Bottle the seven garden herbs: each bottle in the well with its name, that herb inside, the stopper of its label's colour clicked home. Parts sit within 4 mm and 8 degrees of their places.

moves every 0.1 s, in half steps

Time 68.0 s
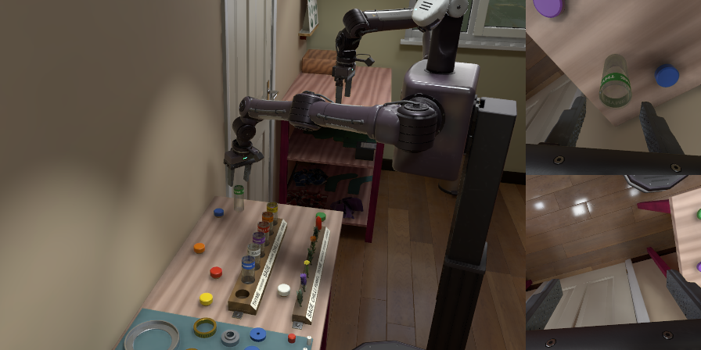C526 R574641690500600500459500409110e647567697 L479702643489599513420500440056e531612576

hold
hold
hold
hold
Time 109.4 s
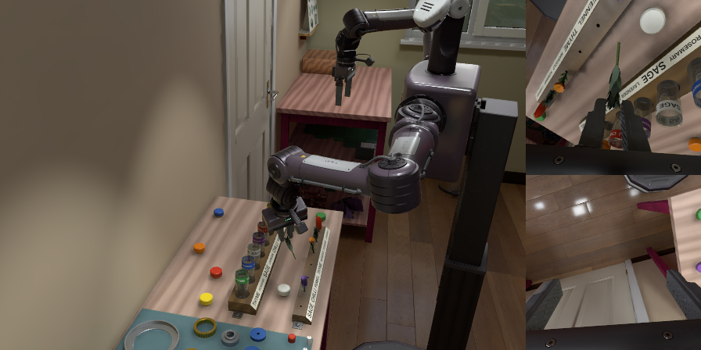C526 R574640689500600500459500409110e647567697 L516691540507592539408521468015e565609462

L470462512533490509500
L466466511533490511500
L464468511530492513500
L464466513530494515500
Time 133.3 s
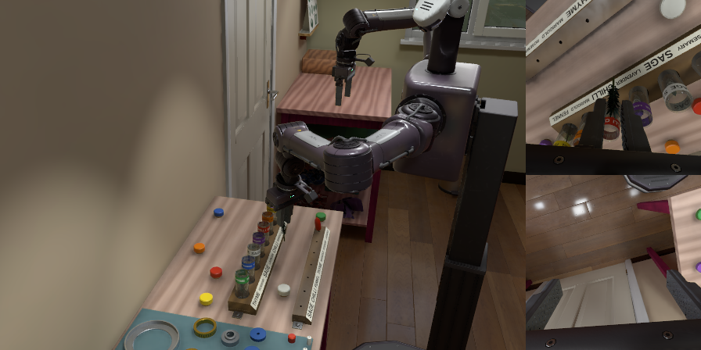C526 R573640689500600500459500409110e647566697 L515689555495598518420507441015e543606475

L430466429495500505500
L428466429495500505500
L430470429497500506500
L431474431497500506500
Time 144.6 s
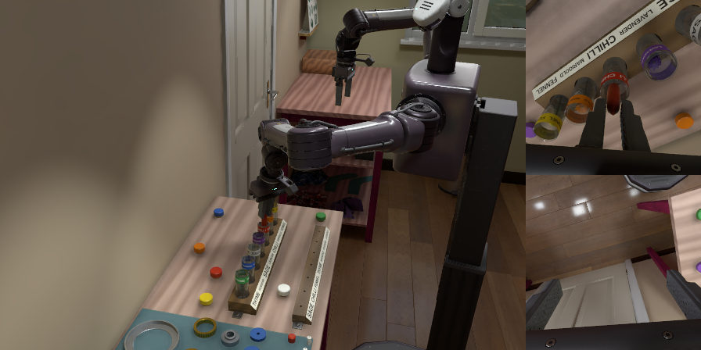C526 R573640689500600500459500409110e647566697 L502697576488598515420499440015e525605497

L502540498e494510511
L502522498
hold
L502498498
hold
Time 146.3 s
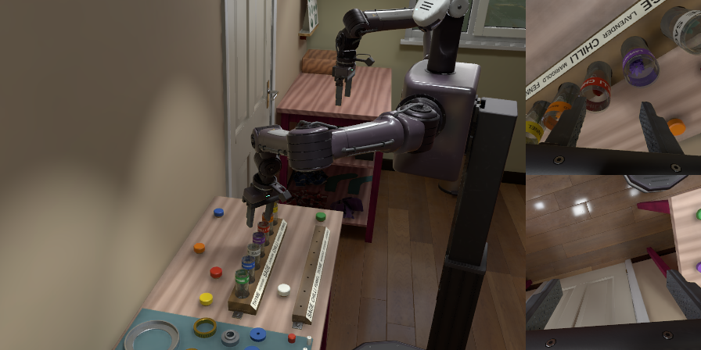C526 R574640690500600500459500409110e647566697 L496699571489599513420499440056e526605496

L432498437493500495500
L429508437493500493500
L431520437493500493500e491502517
L438540442493500495500e486504526
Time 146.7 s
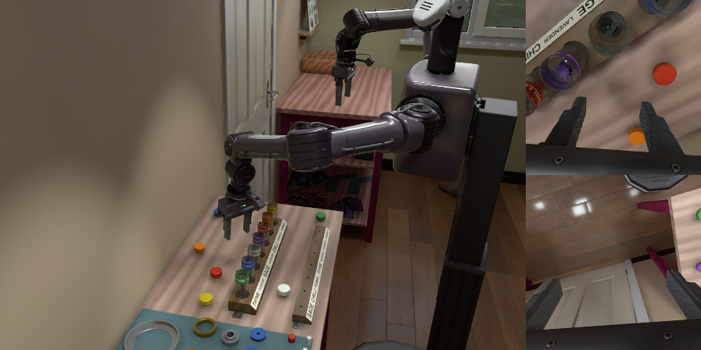C526 R573640689500600500459500409110e647566697 L481701558494600508420500440056e526605496

L445556449493500495500
L452562454491500495500
L458562459492500497500
L466552469494500497500
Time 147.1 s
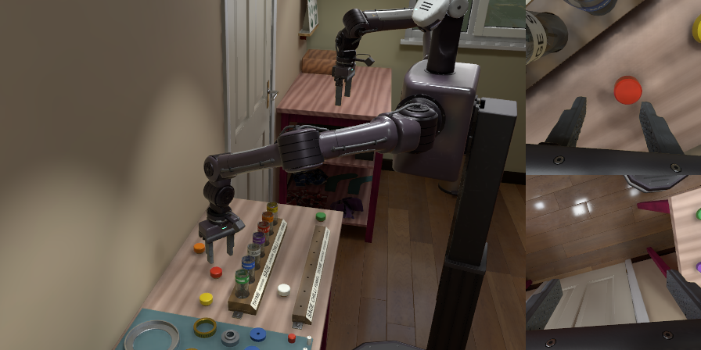C526 R573640689500600500459500409110e647566697 L469717547499600502420500440056e522610505

L477538476494500497500
L490520486
hold
hold
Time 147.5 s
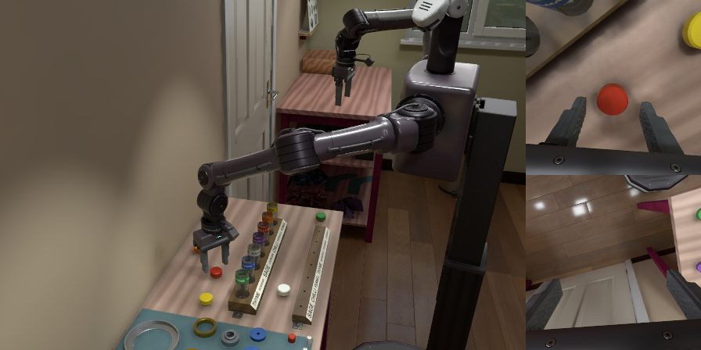C526 R573640689500600500459500409110e648566697 L466721545500600500420500441056e520613509

hold
hold
hold
L502510500
L502522500
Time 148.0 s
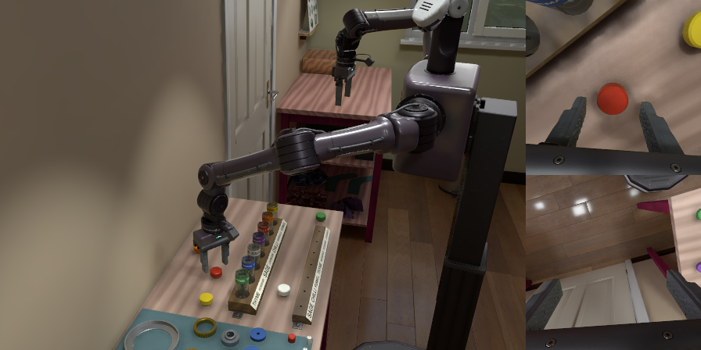C526 R573640689500600500459500409110e647566697 L466721545500600500420500440056e520614509

L504524501
L504518501
hold
hold
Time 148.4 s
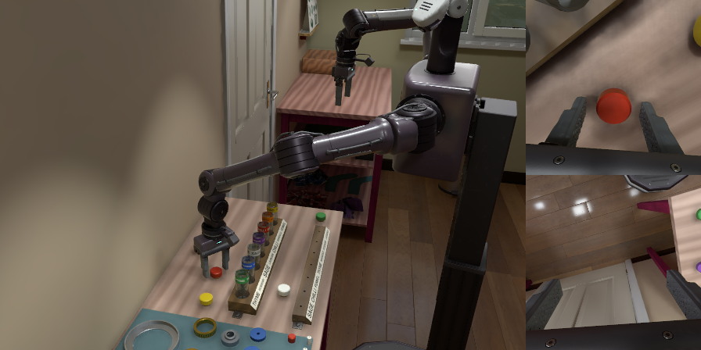C526 R573640689500600500459500409110e648566697 L466726545500600500420500440056e520616511

L502498498
hold
L504500499500500500460
L504500499500500500460
L502498498500500500460
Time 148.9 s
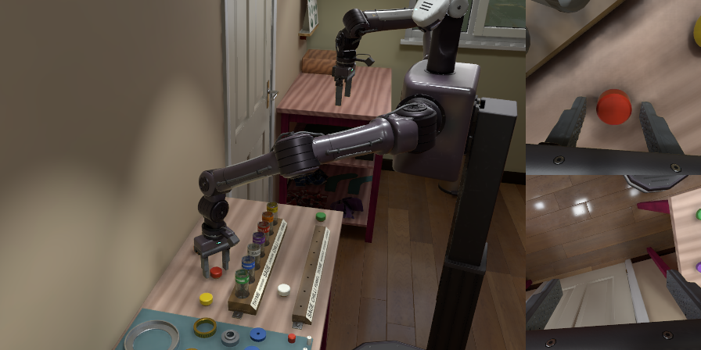C526 R573640689500600500459500409110e648566697 L466726545500600500420500440056e520616511

hold
hold
L502498500500500500460
L502498500500500500490
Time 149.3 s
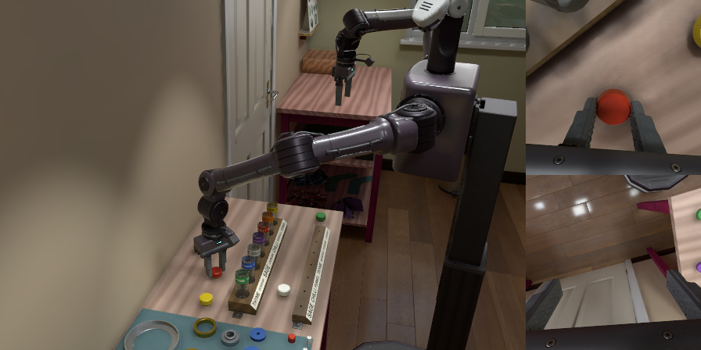C526 R573640689500600500459500409110e648566697 L466726545500600500420500441034e520616511

L504498499500500500490
L506494501502500500490
L515470510502498500490
L527446520
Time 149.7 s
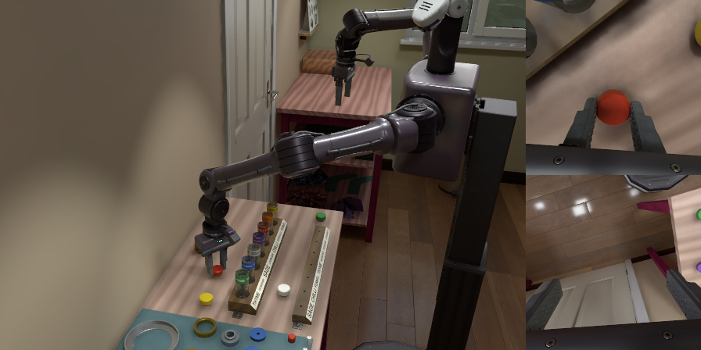C526 R573640689500600500459500409110e648566697 L468723546500600501420501440034e521615509

L540428532e503460482
L550420542
L554420546
L557426549
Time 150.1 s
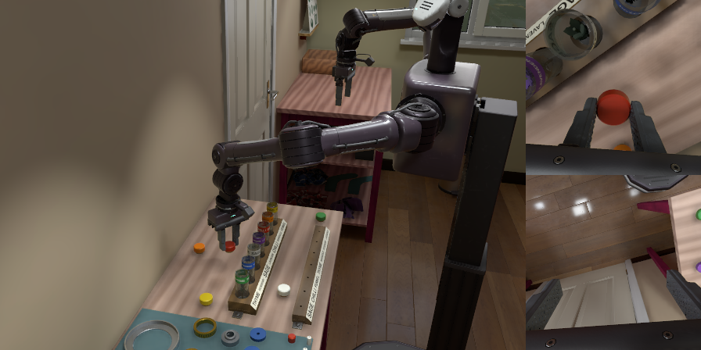C526 R574640689500600500459500409110e648566697 L477707555500600501420500440034e522606503

L563438554
L566454556
L572474561e492476527
L571490563e488474539
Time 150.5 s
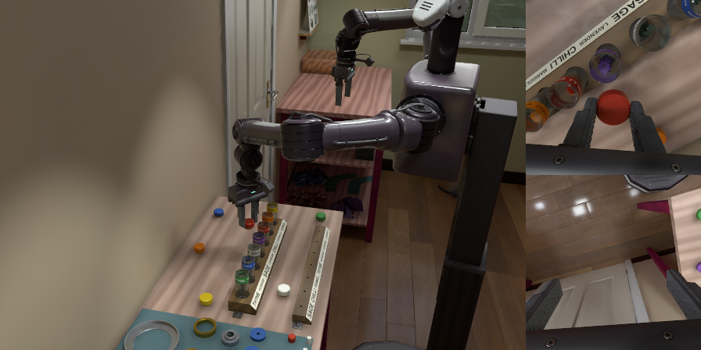C526 R573641689500600500459500409110e647567697 L492696568500600501420500440034e522602505

L559498549
L541502534
L522504515
hold
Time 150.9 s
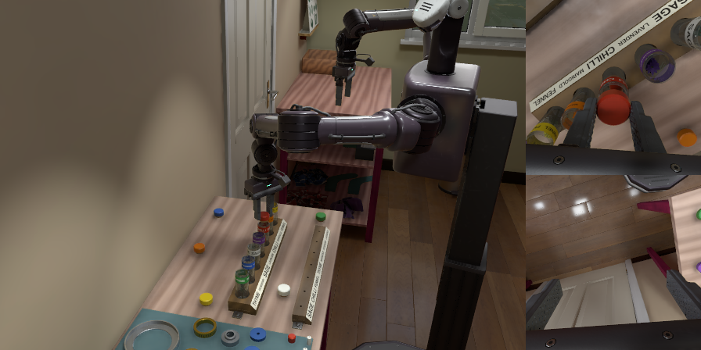C526 R574641690500600500459500409110e647567697 L501697576500600500420500440034e520601510

L500500498
hold
hold
L502504498
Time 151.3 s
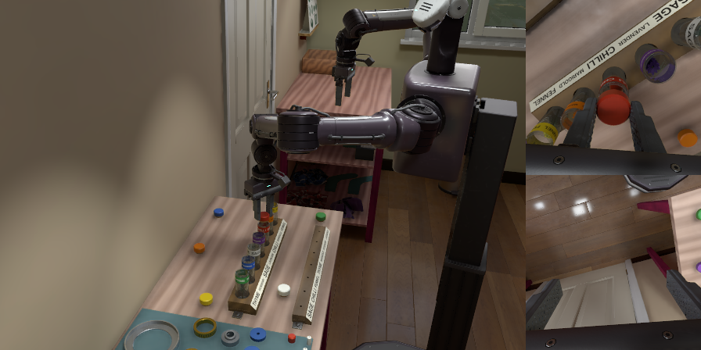C526 R573640689500600500459500409110e647567697 L501697576500600501420501440034e520601510

L503510496498500502500
L503514496
L501516496
L501516496
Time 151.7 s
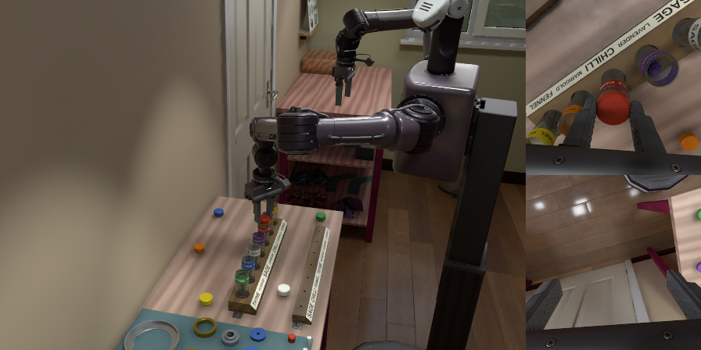C526 R574640690500600500459500409110e647567697 L501700576500600499420499440034e520602511

L502514498
L502516498
L502520498
L502520498
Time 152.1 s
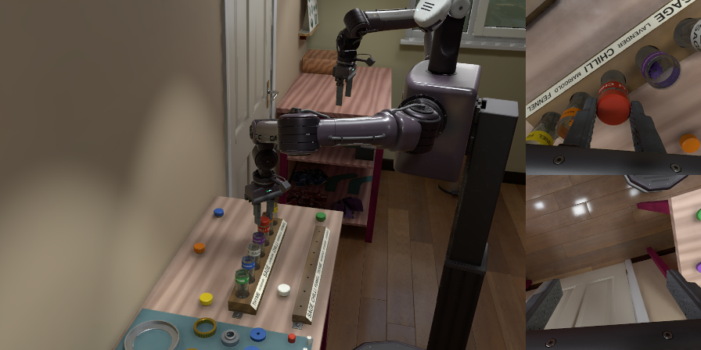C526 R574640689500600500459500409110e647567697 L501701576499600500420499440034e520603511

L500520498
hold
hold
L500530498
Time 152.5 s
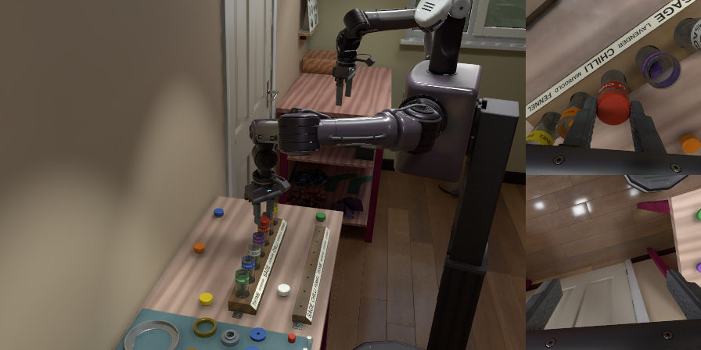C526 R574640689500600500459500409110e647566697 L501701576500600499420500440034e520603511

L503538496
L498502500500500500500
hold
L496502499
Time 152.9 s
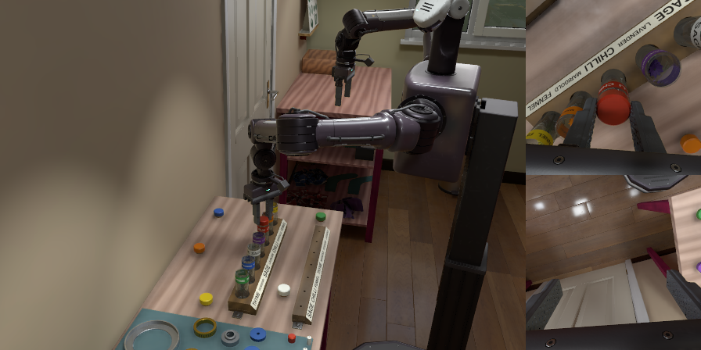C526 R573641690500600500459500409110e647567696 L500701576501600499420500440034e520603512

hold
hold
L500500498500500502500
L498492502494500497500
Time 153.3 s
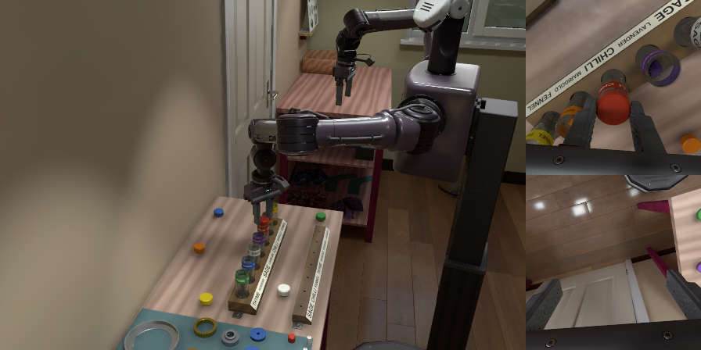C526 R574640689500600500459500409110e647567697 L500701576501600498420500440034e520603512

L495484505489500492500e491480549
L497484506491500495500
hold
hold
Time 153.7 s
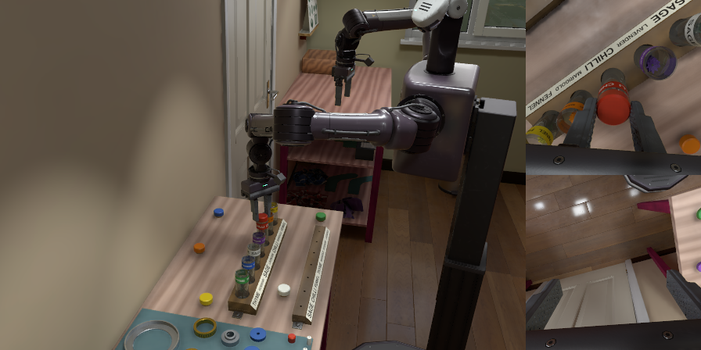C526 R573641690500600500459500409110e647567697 L500699577505600493420499440034e518600518

hold
hold
hold
hold
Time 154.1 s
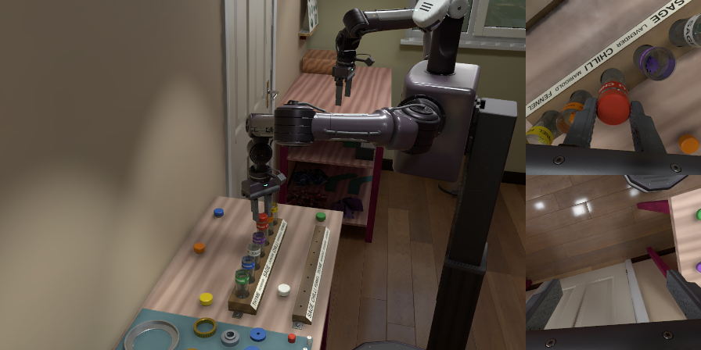C526 R573640689500600500459500409110e648567697 L500699577504600493420499440034e518600517

L500500498
hold
hold
L505504495506500503500
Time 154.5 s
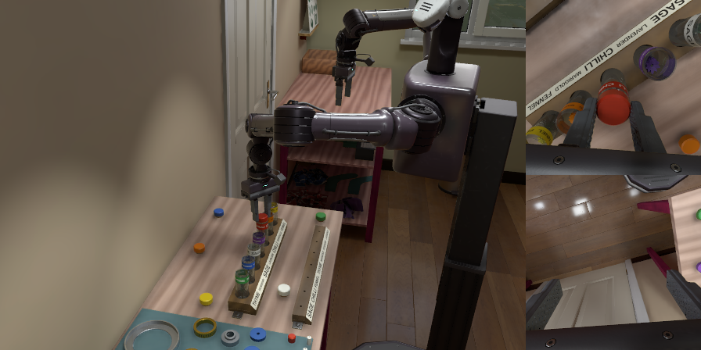C526 R574640690500600500459500409110e648567697 L500699577504600494420499440034e518600517

L507508493509500505500
L508508489509500507500
L507504491507500505500
L507502495504500503500
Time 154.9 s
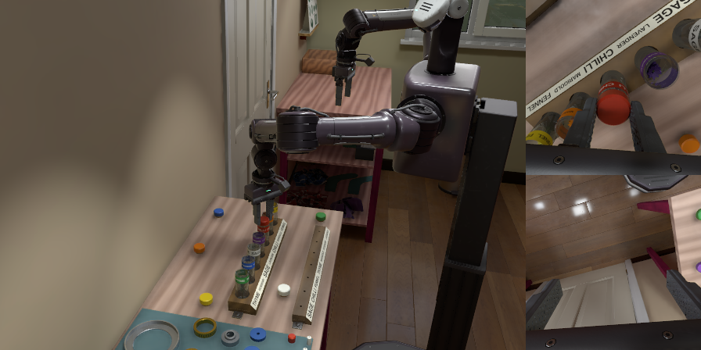C526 R574640689500600500459500409110e648567697 L501701575500600500420500440034e520601511

hold
hold
hold
hold
L503498496
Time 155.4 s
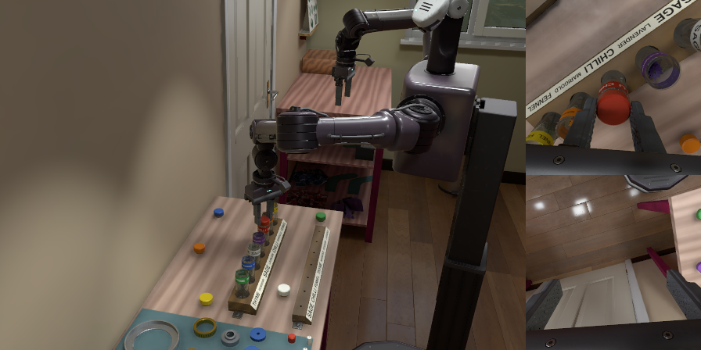C526 R573641690500600500459500409110e647567697 L501701576500600500420500440034e520602511

hold
L503496496
hold
L502498498
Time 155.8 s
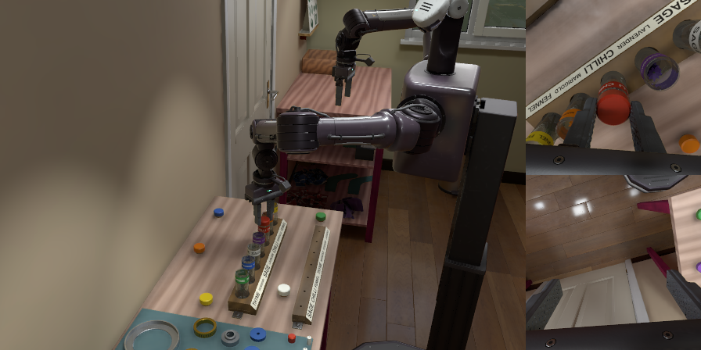C526 R574640689500600500459500409110e648567697 L501701575500600500420500440034e520601510

hold
hold
L502500498500500500522
hold
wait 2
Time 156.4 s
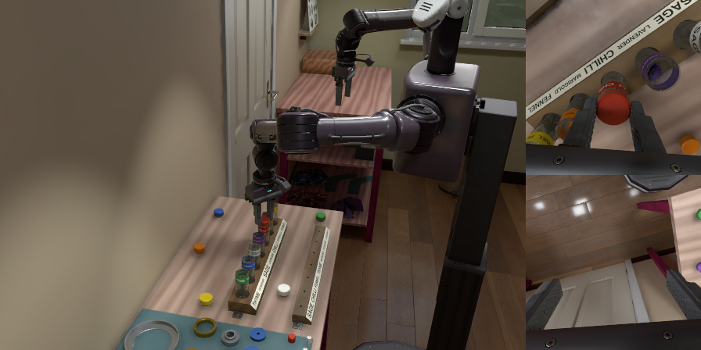C526 R573640689500600500459500409110e647567697 L501701575500600500420500440038e520602510

hold
hold
L506488487
L511468469
